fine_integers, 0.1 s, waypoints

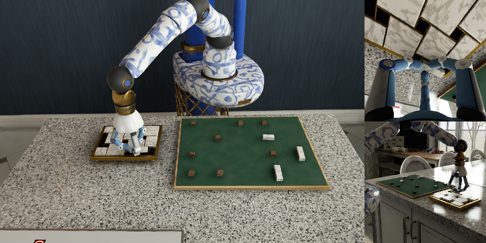R 399 -460 38, 1 0 -100, 38 93 0, 17, tips 0 -16 132, 15 8 133, -15 8 133. Base. Camera 1227 -547 694, -79 25 -56, 33 94 -5
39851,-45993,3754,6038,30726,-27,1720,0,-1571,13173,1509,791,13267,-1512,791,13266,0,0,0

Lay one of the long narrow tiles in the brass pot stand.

39856,-45999,3529,6030,30741,15,257,0,-1379,13075,693,481,12771,-709,479,12780,9,-6,0
